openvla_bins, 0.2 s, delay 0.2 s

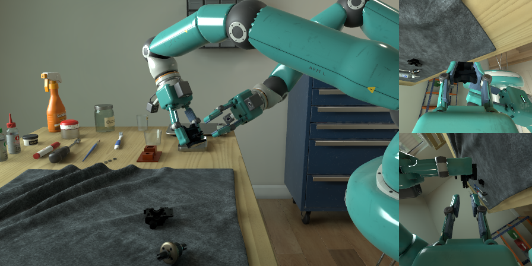R 37 -19 843, -71 41 -57, 51 86 -1, 26. L -21 9 872, 36 92 -14, 70 -17 70, 39. Camera 313, -1 -97 -23

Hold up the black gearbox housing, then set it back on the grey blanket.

120 133 129 128 128 128 68 128 128 128 128 128 128 0
